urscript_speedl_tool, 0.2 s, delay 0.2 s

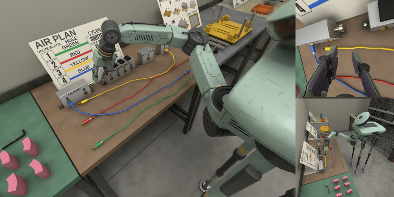R -249 492 588, -42 91 1, 79 36 49, 30. Base. Camera 608, -2 74 67, 100 2 0

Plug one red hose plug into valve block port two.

speedl(in_tool([0.042, 0.185, -0.057, -0.12, 0.66, 0.31]), a=5)
rq_move(191)
set_base([0.000, 0.000, 0.00])
